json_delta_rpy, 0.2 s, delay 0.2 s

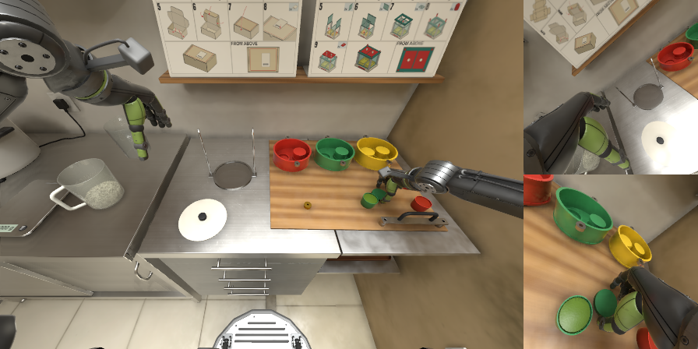R 510 -430 28, 1 0 -100, 97 -22 1, 38, tips 15 11 124, 15 85 126, 6 43 73, -10 41 65, -21 39 59. L 433 228 317, 0 0 -100, -100 0 0, 96, tips 15 12 123, 21 -106 124, 4 -106 125, -13 -107 122, -28 -104 102. Base. Head 0 46. Camera 103 -1 541, 70 0 -72, 0 -100 0

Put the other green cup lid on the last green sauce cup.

{"right": {"position": {"x": -0.2, "y": 0.3, "z": -1.0}, "grip": 0.44}, "left": {"position": {"x": -0.3, "y": 0.1, "z": 0.1}}}
